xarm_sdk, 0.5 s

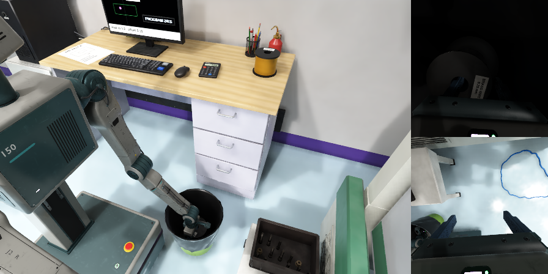R 724 -240 578, 0 0 -100, 0 -100 0, 110. L 400 281 100, 0 0 -100, 0 -100 0, 71. Camera 733 -293 1419, -29 68 -67, 93 38 -2
right.set_servo_cartesian([723.6, -240.3, 577.8, 179.9, 0.1, 0.0])
right.set_gripper_position(850)
left.set_servo_cartesian([400.4, 281.4, 100.0, -180.0, 0.0, 0.0])
left.set_gripper_position(546)

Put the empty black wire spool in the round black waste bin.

right.set_servo_cartesian([723.5, -240.2, 577.8, 179.9, 0.1, 0.0])
left.set_servo_cartesian([400.5, 281.2, 163.8, -180.0, 0.0, 0.0])
